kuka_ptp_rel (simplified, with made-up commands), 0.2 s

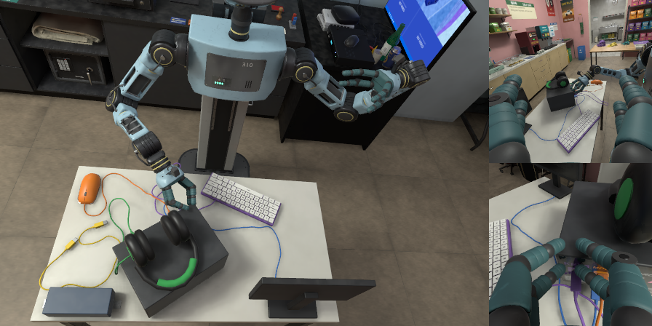R joints 8 37 -15 121 54 -55 76, 515 -129 140, 62 60 -51, 70 -72 0, 12, tips 18 -14 131, 19 14 131, -19 13 129, -19 -14 131. L joints 5 51 62 115 -41 95 -121, 291 337 486, 40 -91 -7, -91 -39 -15, 112, tips 19 66 131, 19 -66 131, -19 -66 131, -19 66 131. Torso joints 686. Base. Camera 983 -111 1084, -56 15 -82, 2 99 17

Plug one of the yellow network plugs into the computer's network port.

R: PTP_REL {A1 0.57, A2 -2.71, A3 -1.54, A4 0.29, A5 -5.75, A6 -0.73, A7 3.95}
R: GRIP(11.4)
SET_base({forward 0.0, left 0.1, turn_left 0.07})
